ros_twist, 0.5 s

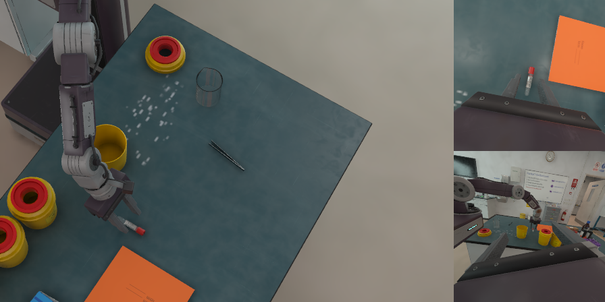R 405 -63 326, 0 100 -10, 93 4 36, 110. L 480 590 45, 0 41 -91, 100 -1 0, 44. Camera 863 962 1710, -37 -14 -92, -51 86 7

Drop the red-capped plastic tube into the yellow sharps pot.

right_twist: {linear: {x: 0.001, y: 0.000, z: 0.000}, angular: {x: 0.00, y: 0.00, z: 0.00}}
right_gripper: {position: 0.110}
left_twist: {linear: {x: 0.007, y: 0.013, z: -0.049}, angular: {x: 0.00, y: 0.00, z: 0.02}}
left_gripper: {position: 0.032}
